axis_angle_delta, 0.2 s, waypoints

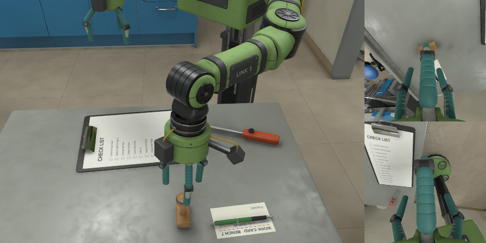R 457 -65 225, 0 0 -100, 0 -100 0, 102. L 637 359 105, 10 3 -99, -64 -77 -8, 66. Camera 964 651 635, -57 -52 -64, -67 74 0

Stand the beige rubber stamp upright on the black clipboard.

right position: 0.0 0.0 0.0; gripper: 10.2
left position: 0.2 0.0 -2.0
